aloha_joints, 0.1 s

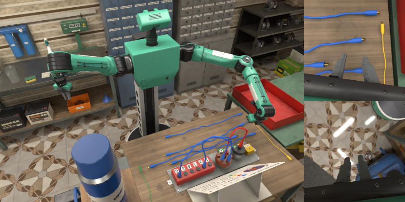R joints 136 45 78 126 75 55 40, -38 -617 240, 1 0 -100, 50 87 0, 17. L joints 76 57 -94 73 90 -98 4, 554 505 100, -43 9 -90, 22 98 -1, 35. Torso joints 703. Base. Camera 1209 -430 1128, -72 26 -65, 36 93 -3
[1.320, 0.990, -1.644, 1.282, 1.563, -1.709, 0.077, 0.32, 2.375, 0.784, 1.354, 2.204, 1.314, 0.958, 0.698, 0.16, 0.703, 0.000, 0.000, 0.000]

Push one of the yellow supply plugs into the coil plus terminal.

[1.284, 0.943, -1.691, 1.095, 1.540, -1.822, -0.065, 0.32, 2.375, 0.784, 1.354, 2.204, 1.315, 0.957, 0.697, 0.16, 0.702, 0.000, 0.000, 0.000]
